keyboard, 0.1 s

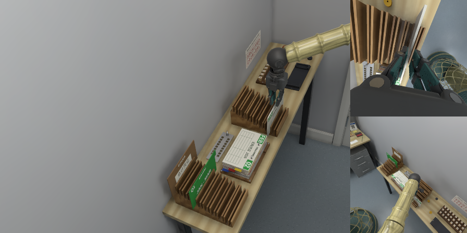R 266 1156 1207, 0 100 0, 86 0 -51, 15. Base. Camera 1317, -12 70 71, 99 17 0

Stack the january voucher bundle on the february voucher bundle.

> f4 w1
